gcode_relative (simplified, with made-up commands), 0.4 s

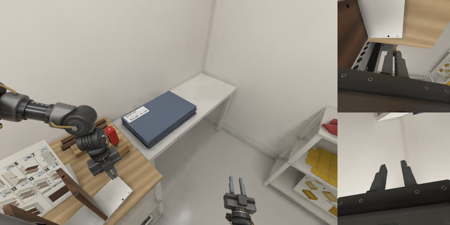R 470 -225 103, 100 1 0, -1 100 0, 32. L 346 304 172, -13 -20 -97, 78 -63 2, 6. Base. Head 12 42. Camera 132 18 772, 73 16 -67, 21 -98 0

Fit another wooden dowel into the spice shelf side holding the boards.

T2 G91 G1 X-30.4 Y-19.5 Z-76.9 A-3.0 B4.2 C-26.1 S0.0
